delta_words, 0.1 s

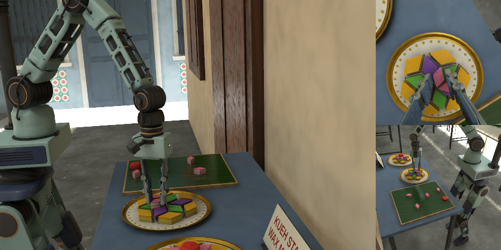R -114 460 1062, -1 100 0, -95 -1 31, 30. Base. Camera 524, -1 24 97, 100 5 0

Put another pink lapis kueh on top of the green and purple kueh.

R left 2 up 20 away 7 ccw 1 open 10 B500500500
